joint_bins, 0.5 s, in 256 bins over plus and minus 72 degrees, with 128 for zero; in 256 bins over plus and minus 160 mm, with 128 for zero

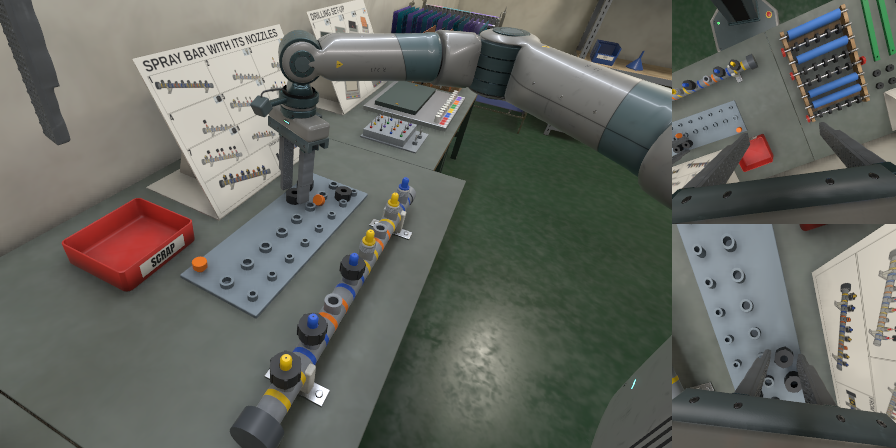R joints 90 37 -93 84 -90 86 -32, 690 -244 34, 0 0 -100, 98 -19 0, 48. L joints 125 37 -102 92 -62 98 -126, 593 221 319, 0 0 -100, 0 100 0, 128. Torso joints 561. Base. Camera 243 244 470, 45 -65 -61, -77 -63 10

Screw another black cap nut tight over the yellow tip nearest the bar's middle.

128 128 128 128 128 128 129 16 128 128 128 128 128 128 128 255 128 128 128 128
